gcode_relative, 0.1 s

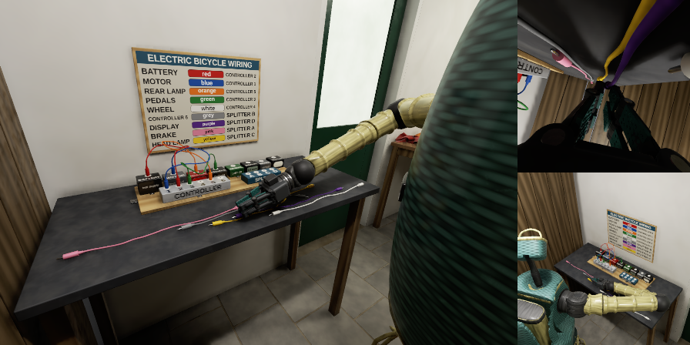R 586 -97 46, 38 86 -34, -92 40 -1, 12. Base. Camera 194 378 408, 54 -75 -37, -80 -59 3

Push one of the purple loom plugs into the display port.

G91 G1 X0.8 Y-2.3 Z5.8 A-1.1 B-0.5 C0.8 S0.0
